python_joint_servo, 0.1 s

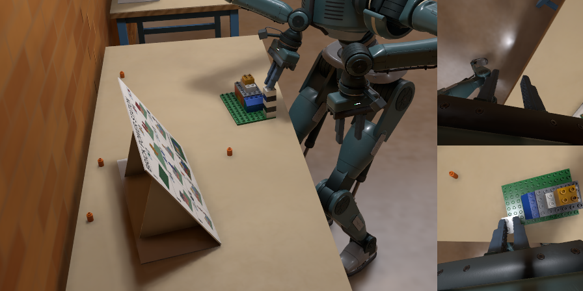R joints 98 4 -108 130 -111 92 146, 298 -17 121, 41 -13 -90, -32 -95 -1, 13. L joints 122 80 -124 116 -86 86 -74, 371 379 168, 0 0 -100, 95 -31 0, 39. Torso joints 334. Base. Camera 1271 1176 977, -45 -69 -58, -82 57 -4
right.servo_j([1.705, 0.076, -1.888, 2.262, -1.929, 1.613, 2.545])
right.gripper.move(0.013)
left.servo_j([2.127, 1.402, -2.158, 2.031, -1.505, 1.502, -1.285])
left.gripper.move(0.039)
torso.move(0.334)
base.move(0.000, 0.000, 0.000)

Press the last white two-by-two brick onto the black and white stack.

right.servo_j([1.692, 0.077, -1.908, 2.252, -1.947, 1.597, 2.541])
right.gripper.move(0.012)
left.servo_j([2.125, 1.398, -2.159, 2.027, -1.504, 1.499, -1.287])
